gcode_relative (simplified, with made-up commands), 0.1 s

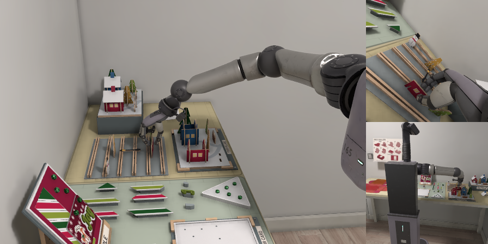R 495 -511 41, -1 0 -100, 100 -9 -1, 14, tips 13 26 104, 20 53 105, 5 53 105, -9 34 55. Base. Camera 511 542 614, -10 -90 -43, -99 11 1

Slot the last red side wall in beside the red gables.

G91 G1 X0.0 Y0.0 Z0.0 A0.0 B0.0 C0.0 S5.6
M100 (index) 0.0 -1.0 0.0
M100 (middle) 0.0 -1.0 0.0
